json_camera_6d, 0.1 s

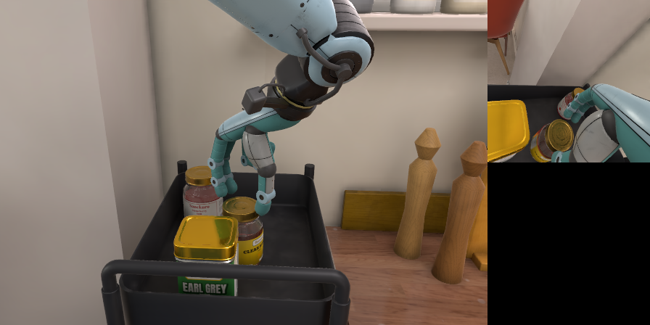R 0 48 588, -1 93 38, -66 -29 69, 62, tips 18 17 148, 28 96 149, 7 96 149, -12 48 79, -25 46 71. Camera 1069, 0 -92 -38
{"arm": {"position": [0.000, 0.048, 0.588], "rotation": [-0.750, 0.243, -0.615, -0.662, -0.290, 0.692], "gripper": 0.062, "thumb": [0.018, 0.017, 0.148], "index": [0.028, 0.096, 0.149], "middle": [0.007, 0.096, 0.149], "ring": [-0.012, 0.048, 0.079], "little": [-0.025, 0.046, 0.071]}}

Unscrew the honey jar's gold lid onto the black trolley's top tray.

{"arm": {"position": [0.000, 0.054, 0.590], "rotation": [-0.750, 0.242, -0.616, -0.662, -0.285, 0.694], "gripper": 0.062, "thumb": [0.018, 0.016, 0.148], "index": [0.028, 0.096, 0.149], "middle": [0.007, 0.096, 0.149], "ring": [-0.012, 0.048, 0.079], "little": [-0.025, 0.046, 0.071]}}
